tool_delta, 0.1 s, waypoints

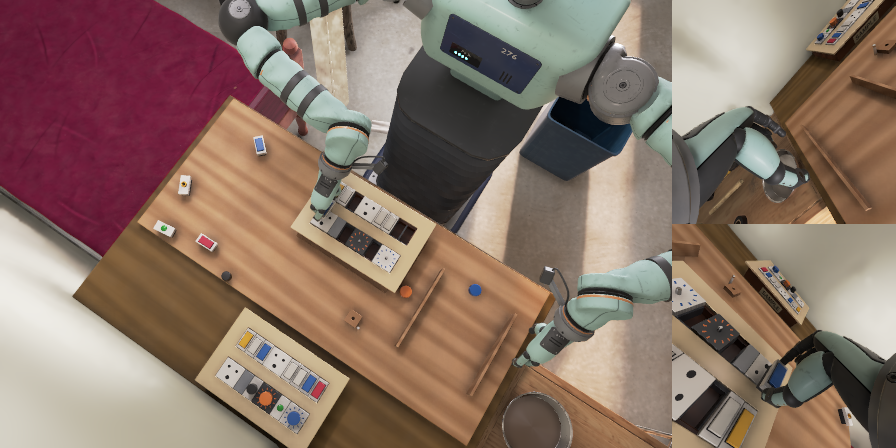R -22 991 286, -1 100 0, -56 -1 -83, 26, tips 13 12 104, 12 64 105, 5 37 53. L 352 937 1, -1 100 0, 56 0 83, 36, tips 13 -6 104, 13 -73 105, 5 -37 63. Base. Camera 1107, 0 97 24, 100 0 0

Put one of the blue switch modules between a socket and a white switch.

R536446509501501502486t500513499i501487498m500500500 L499500500500500499499t500500500i500499500m500500499 B500500500
